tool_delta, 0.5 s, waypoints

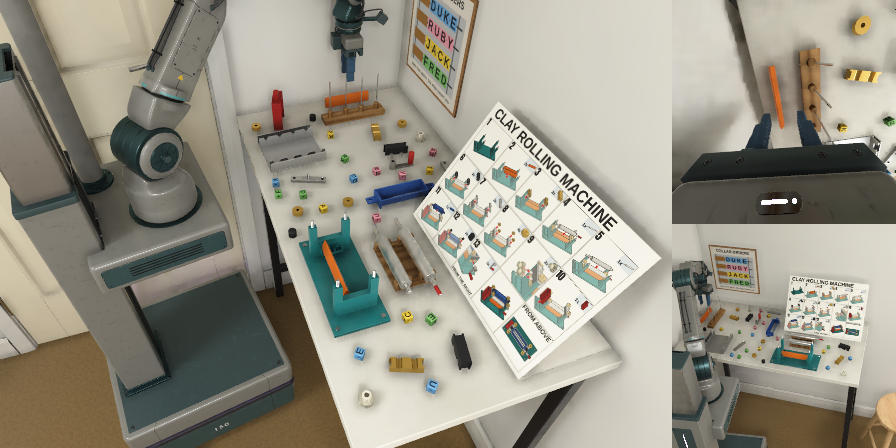R 32 690 1249, 0 100 0, 26 1 -96, 37. Camera 796, 0 72 70, 100 0 0

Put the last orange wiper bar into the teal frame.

R503492564500500493500
